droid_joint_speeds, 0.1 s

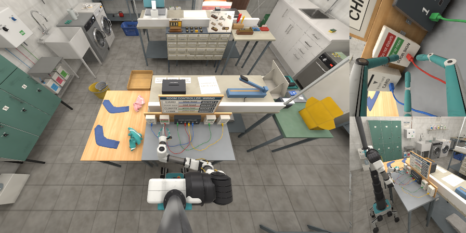R joints 18 9 -78 94 -47 -77 -94, 526 102 935, 91 0 -41, -41 0 -91, 48, tips 0 -31 200, 26 15 200, -26 15 200. Torso joints 512. Base. Head 0 60. Camera 41 -4 2020, 49 0 -87, 0 -100 0

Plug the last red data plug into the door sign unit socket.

[-0.12, 0.01, -0.06, 0.41, -0.09, -0.30, -0.24, 0.71, 0.000, 0.000, 0.000, 0.000, 0.000, 0.000, 0.000, 0.000, 0.000, 0.000, 0.000, 0.000, 0.00, 0.00, 0.00]
